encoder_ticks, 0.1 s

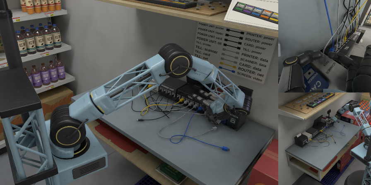R joints 16 56 -1 74 52 76 -141, 853 -18 51, 3 78 -63, -16 62 76, 17, tips 0 -20 158, 30 125 156, 0 20 160, -30 125 157. Torso joints 456. Base. Camera -127 -818 851, 47 73 -49, 85 -53 2
2227,2688,2033,2887,2639,2911,446,17,0,-20,158,30,125,156,0,20,160,-30,125,157,456,0,0,2048

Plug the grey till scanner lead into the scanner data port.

2185,2642,1997,2927,2599,2839,469,27,0,-27,158,30,124,156,0,23,160,-30,125,157,456,0,0,2048
